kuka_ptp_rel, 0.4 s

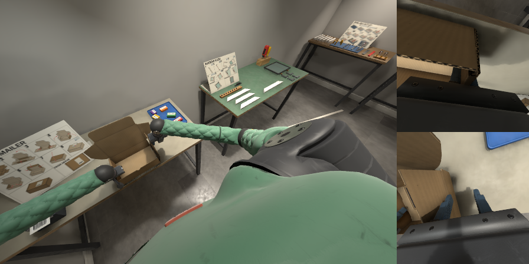R joints 25 35 -48 110 34 -84 53, 686 -132 95, 29 12 -95, -2 -99 -13, 49. L joints 60 45 -102 110 30 -62 -96, 662 172 25, 40 -1 -92, 2 100 0, 9. Torso joints 932. Base. Camera 120 -47 845, 49 -37 -79, -60 -80 0

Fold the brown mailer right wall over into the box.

R: PTP_REL {A1 1.52, A2 -4.26, A3 -4.82, A4 0.25, A5 -12.20, A6 -2.57, A7 3.23}
R: GRIP(49.8)
L: PTP_REL {A1 -0.04, A2 0.01, A3 -0.02, A4 0.04, A5 -0.10, A6 -0.01, A7 0.07}
L: GRIP(0.0)
